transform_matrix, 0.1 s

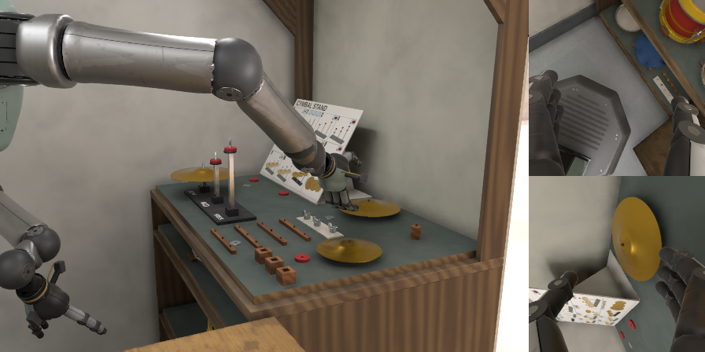R 787 -475 918, 88 -1 -47, -47 -1 -88, 95, tips 0 -57 145, 23 56 147, 0 55 147, -23 55 147. L 208 -81 650, 53 15 -83, 37 -93 6, 126, tips 0 76 145, 23 -74 147, 0 -74 147, -23 -74 147. Base. Camera -355 -1064 1254, 77 59 -24, 60 -80 -1
right matrix: -0.002 -0.474 0.881 0.787 -1.000 -0.012 -0.009 -0.475 0.015 -0.881 -0.474 0.918; gripper: 0.095; thumb: 0.000 -0.057 0.145; index: 0.023 0.056 0.147; middle: 0.000 0.055 0.147; ring: -0.023 0.055 0.147
left matrix: 0.762 0.366 0.534 0.208 0.338 -0.928 0.153 -0.081 0.552 0.064 -0.832 0.650; gripper: 0.126; thumb: 0.000 0.076 0.145; index: 0.023 -0.074 0.147; middle: 0.000 -0.074 0.147; ring: -0.023 -0.074 0.147
base: 0.000 0.000 0.000

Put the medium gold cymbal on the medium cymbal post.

right matrix: -0.003 -0.477 0.879 0.792 -1.000 -0.012 -0.010 -0.479 0.015 -0.879 -0.477 0.906; gripper: 0.100; thumb: 0.000 -0.059 0.145; index: 0.023 0.058 0.147; middle: 0.000 0.058 0.147; ring: -0.023 0.058 0.147
left matrix: 0.762 0.366 0.534 0.208 0.338 -0.928 0.153 -0.081 0.552 0.064 -0.831 0.650
